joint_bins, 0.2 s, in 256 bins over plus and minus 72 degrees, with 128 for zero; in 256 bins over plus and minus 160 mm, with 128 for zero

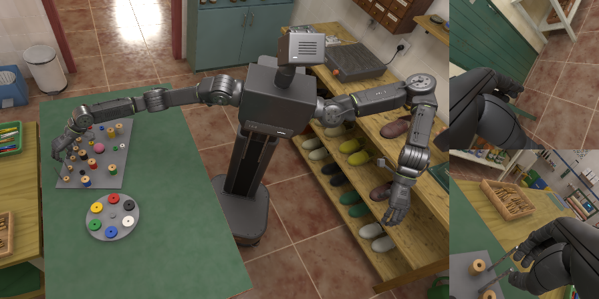R joints -11 60 41 56 63 -47 -17, 347 -791 120, 16 -11 -98, 78 -59 19, 12, tips 13 27 105, 20 52 105, 5 52 105, -8 34 55, -18 33 50. L joints 32 122 -31 126 101 -43 23, 393 409 333, 0 0 -100, -100 0 0, 81, tips 13 10 103, 18 -89 104, 3 -90 105, -11 -90 102, -24 -88 86. Torso joints 815. Base. Camera 920 -145 1156, -61 -1 -79, -18 98 12

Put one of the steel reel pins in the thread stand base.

129 128 127 127 128 128 127 40 128 128 128 128 128 128 128 128 128 128 128 128 128 128 128 128 128 128 128 128 128 128 255 128 128 128 128 128 128 128 128 128 128 128 128 128 128 128 128 128 128 128
